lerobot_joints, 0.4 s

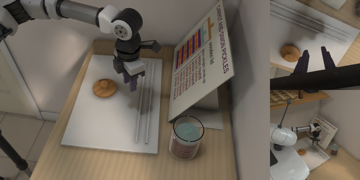R joints -85 105 86 102 75 90 -55, 664 267 146, 1 1 -100, 61 -79 0, 33. Torso joints 600. Base. Camera 765 -260 717, -11 66 -75, 99 15 -1
{"j1.pos": -84.5, "j2.pos": 105.1, "j3.pos": 86.1, "j4.pos": 101.5, "j5.pos": 75.0, "j6.pos": 90.2, "j7.pos": -55.0, "grip.pos": 30, "t1.pos": 599.6, "forward.pos": 0.0, "left.pos": 0.0, "turn_left.pos": 0.0}

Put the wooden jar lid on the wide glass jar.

{"j1.pos": -100.7, "j2.pos": 102.7, "j3.pos": 86.2, "j4.pos": 109.5, "j5.pos": 77.0, "j6.pos": 89.1, "j7.pos": -46.6, "grip.pos": 30, "t1.pos": 599.5, "forward.pos": 0.0, "left.pos": 0.0, "turn_left.pos": 0.0}
